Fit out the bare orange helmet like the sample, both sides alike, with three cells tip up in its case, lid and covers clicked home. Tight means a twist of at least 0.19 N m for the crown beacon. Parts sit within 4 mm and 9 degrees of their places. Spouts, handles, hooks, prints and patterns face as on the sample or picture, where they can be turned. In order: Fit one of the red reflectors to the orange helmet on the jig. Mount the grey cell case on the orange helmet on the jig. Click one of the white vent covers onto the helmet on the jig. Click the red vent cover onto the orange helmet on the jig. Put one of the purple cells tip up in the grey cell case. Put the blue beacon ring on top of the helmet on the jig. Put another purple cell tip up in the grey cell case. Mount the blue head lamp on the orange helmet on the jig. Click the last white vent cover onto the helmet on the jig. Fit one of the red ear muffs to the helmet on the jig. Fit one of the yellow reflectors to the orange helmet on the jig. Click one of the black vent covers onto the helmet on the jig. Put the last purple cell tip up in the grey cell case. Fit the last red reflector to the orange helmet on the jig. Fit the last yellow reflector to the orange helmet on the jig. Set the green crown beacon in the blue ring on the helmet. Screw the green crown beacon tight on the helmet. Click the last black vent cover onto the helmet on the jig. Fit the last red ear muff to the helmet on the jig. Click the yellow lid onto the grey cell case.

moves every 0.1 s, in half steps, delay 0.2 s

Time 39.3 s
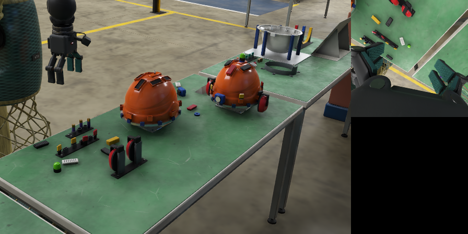C525 R416620581500600500473500404112e366505674

hold
B499500504
B495500513
B489500527
R501498504 B484499540
B480499552
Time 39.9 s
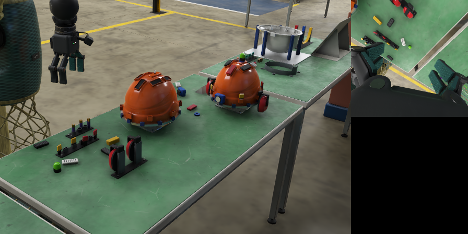C525 R419620586500600500477500403112e365505677

B476499560
R501500502 B473498568
B471498574
B470498574
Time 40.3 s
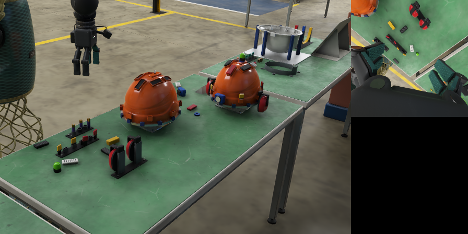C525 R433620611500600500495500400112e363505691

B470498574
B471498572
B473498566
B477499557
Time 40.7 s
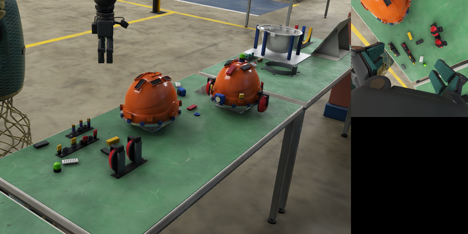C525 R442620646500600500517500401112e357505708

B481499547
B485499537
R499500498 B490499524
B496500511
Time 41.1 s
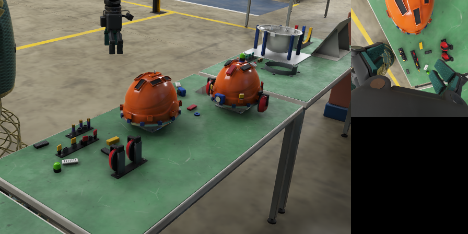C525 R444620669500600500531500405112e350505718

R499500496
hold
hold
hold
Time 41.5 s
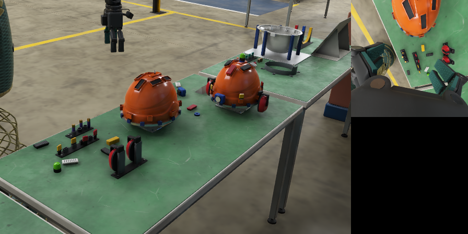C525 R444620671500600500533500406112e349505719

hold
hold
hold
hold
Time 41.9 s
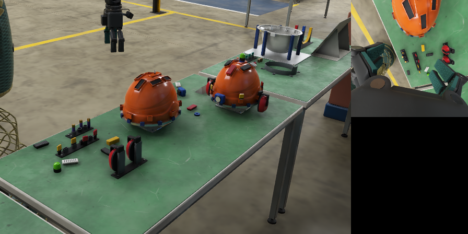C525 R444620671501600500533500406112e349505719

hold
R498500499
R498502493499502502500
R496506486498506501500e504498487
R492510479498510501500e505494476
R487514471497514503500e506492471
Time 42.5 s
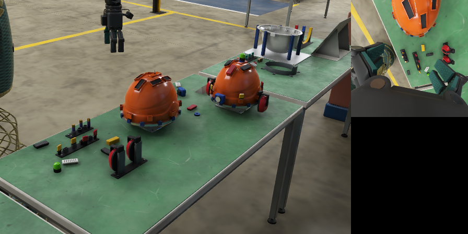C525 R444620670500600500532500405112e350505718

R485518466496516505500e510492465
R484522462494518505500e510494459
R480524455494522507500e510492451
R477528450494524507500e512492445
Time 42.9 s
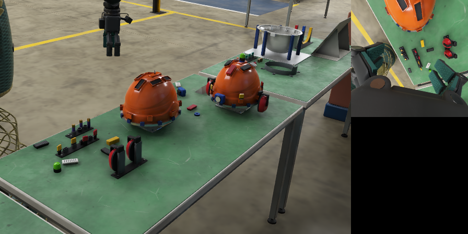C525 R441623664497600497522498402112e352503710

R476532447492524506500e513492441
R474536447490526505500e515494436
R474538445490528505500e514494429
R473542444491528504500e514498425
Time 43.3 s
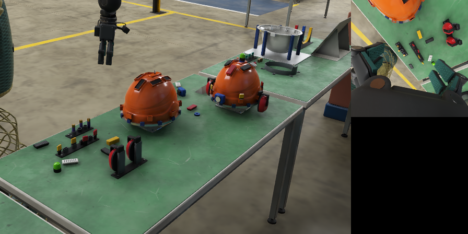C525 R436630653492599493504494400112e354501697

R472546446491528504500e512500422
R471548448491528502500e513502418
R473550450491528502500e512504414
R474552455492526500500e511508412
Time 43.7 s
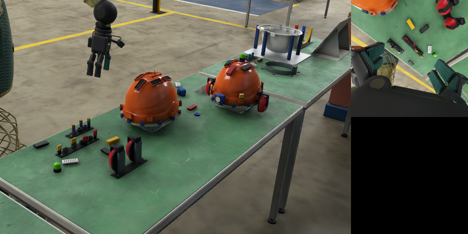C525 R430640640487599489483487402112e358501680

R476554460492526498500e511512414
R477556464493526496500e509514413
R477556470493526496500e509518413
R480558475495526494500e507522412
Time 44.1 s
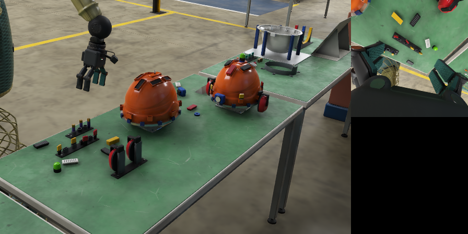C525 R425651631485598487463482409112e360504660

R482558482496524493500e506524414
R484556489498522491500e503526418
R488552497501520490500e502528421
R489550501503520490500e503530426
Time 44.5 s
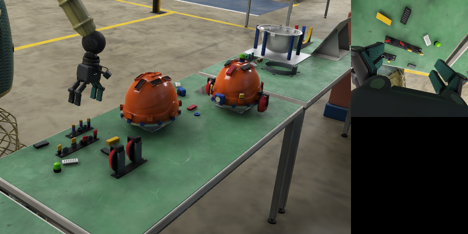C525 R421664625487598486446481418112e362509641

R491548504503520490500e502532428
R491546508505518491500e501532432
R492542512507516492500e499532439
R494538515507516492500e499530446
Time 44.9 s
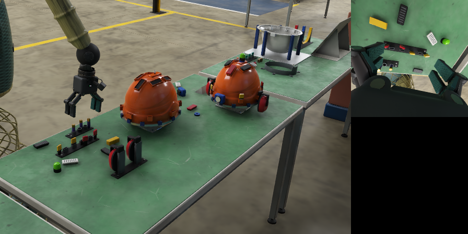C525 R419675625492599490433487427112e362516626

R495532517506514493500e500528450
R497528518506512493500e498526456
R496524515506512493500e499524462
R496520513506510495500e499520468
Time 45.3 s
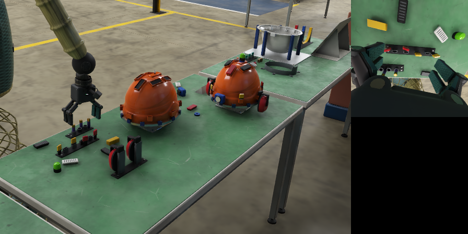C525 R418684628496600495425494434112e363522615

R499514512503506497500e499516475
R499512510503504497500e497514480
R498506506503504497500e497508489
R499502504
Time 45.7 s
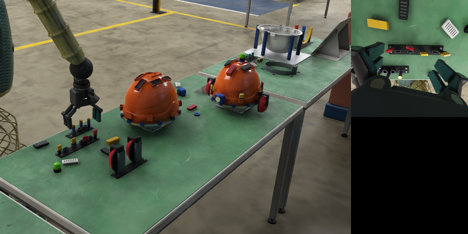C525 R418688631499600499421499439112e362526610

hold
hold
hold
R498500499500500500460e503498505
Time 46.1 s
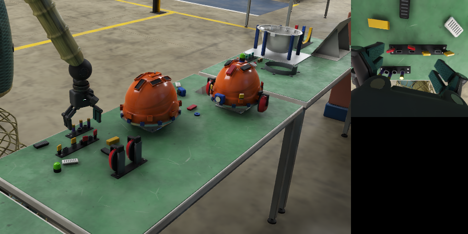C525 R418689632501600500420500440112e362526609

R498502499500500500460e509496513
R498506499500498500460e513496518
R498508499500498500460e517496520
R500510500500500500467e514500515
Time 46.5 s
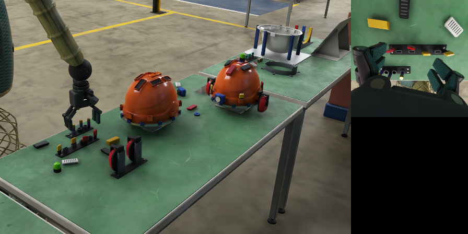C525 R417689631501600500420500440083e364526611

R500512500e514504508
R499514502e515508504
R499516502e517508505
R500518500
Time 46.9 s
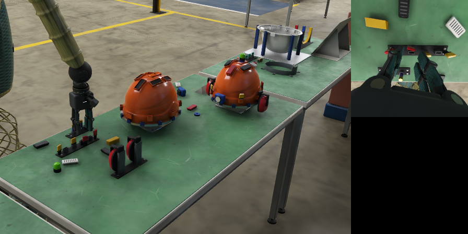C525 R417692631500600500420500440038e367526614

R500520500
R500520500
R500518500
R499514502
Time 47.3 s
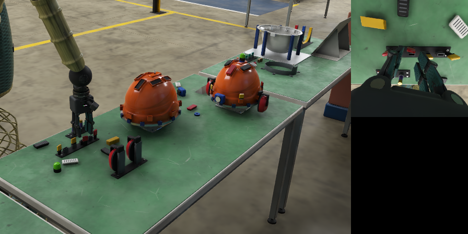C525 R417696631500600500420500440038e372529615

R499510502
R498506499
R498504499
hold
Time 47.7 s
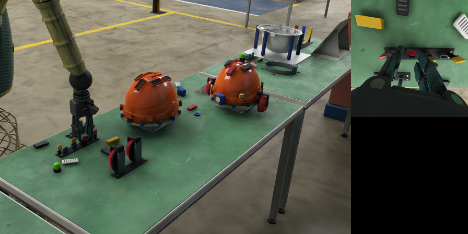C525 R418699631501600500420500440038e375530616

hold
R499498502500500500462
hold
hold
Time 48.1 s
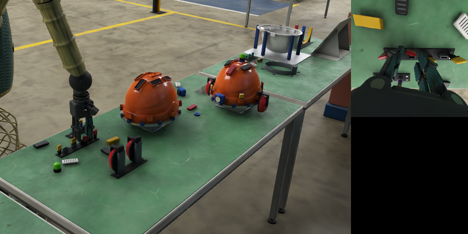C525 R417699631501600500420500440038e375530616

hold
R500500500
hold
hold
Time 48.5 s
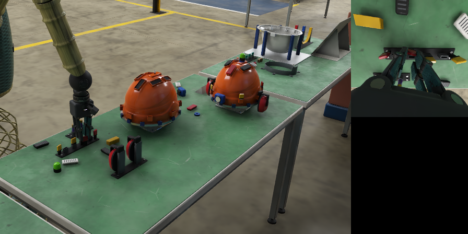C525 R417699631500600500420500440021e375530616

hold
R499494502
R499488502
R499478502
R499468502e467484486
R500456506e458480486
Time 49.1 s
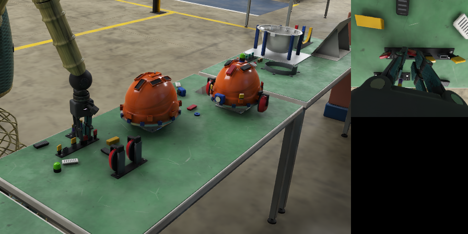C525 R417698631500600500420500440021e373529616

R502452515500502500500e460476495
R508450536500504500500e471472513
R512450558499506502500e485472529
R522448581499508502500e499470548
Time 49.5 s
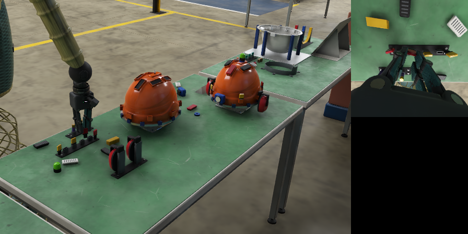C525 R418688634501600500419501441021e365524615

R527450600500512500500e509472557
R535452608500512500500e515476563
R539454609502512501500e518480561
R545454609502514501500e516484559
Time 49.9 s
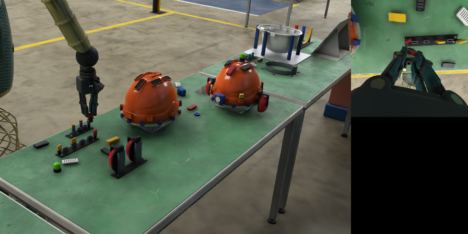C525 R423678652500600499415500447021e366517628

R550454608502514499500e519488558
R555454604502514499500e521492556
R562454603502514499500e523496557
R565456600500514500500e526500555
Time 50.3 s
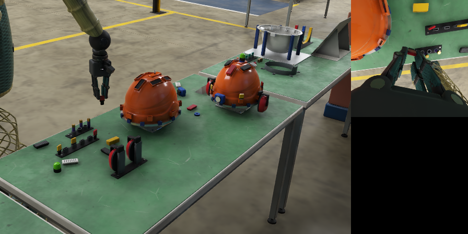C525 R432668675500600499411500455021e370513643

R570454595500512500500
R576454591502512499500
R578458589502514499500
R583468587501514498500e541520560
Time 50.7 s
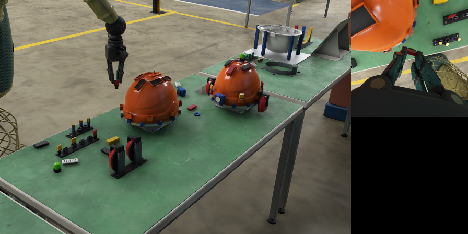C525 R447658696500600499407499464021e376514656

R586484583501512498500
R586510575502512499500
R583534566501512498500
R574560555501510498500e569560557
